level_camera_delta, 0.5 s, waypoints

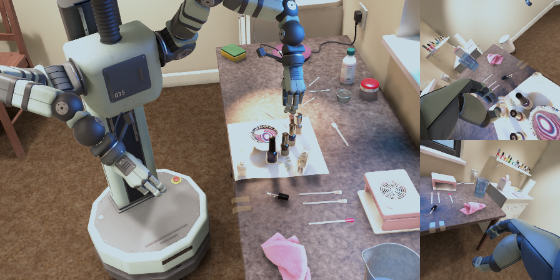R -195 772 775, 33 90 28, 60 3 -80, 49, tips 13 9 105, 20 71 105, 5 70 105, -9 34 56. L 163 773 1063, -14 99 2, -17 -4 98, 18, tips 13 -27 102, 19 -57 104, 5 -59 103, -9 -34 54. Camera 955, -5 64 77, 100 8 0

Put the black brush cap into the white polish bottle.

R636574632527493465501t500499500i500500500m500500500r500500500 L493584362498540514515t499511502i501495502m500496502r500500502
